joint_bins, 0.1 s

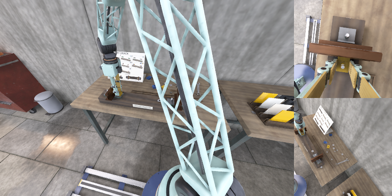R joints -15 29 104 0 47 136, 734 189 110, 0 0 -100, 86 -51 0, 39. Torso joints 10. Base. Head -20 42. Camera 59 182 597, 70 -25 -66, -34 -94 0

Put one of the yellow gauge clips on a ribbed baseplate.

128 128 128 128 128 128 74 128 128 128 128 128 128
